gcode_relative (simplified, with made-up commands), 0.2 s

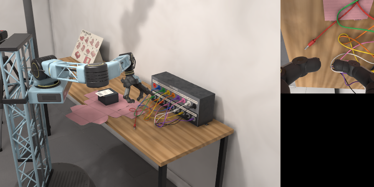R 605 35 146, 21 -20 -96, 76 64 3, 22, tips 0 -24 158, 30 125 157, 0 21 160, -30 123 158. Base. Camera 611 -1929 1112, 1 91 -42, 100 -1 0

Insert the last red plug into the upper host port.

G91 G1 X-4.6 Y-13.7 Z-6.0 A1.2 B-0.8 C-7.5 S22.1
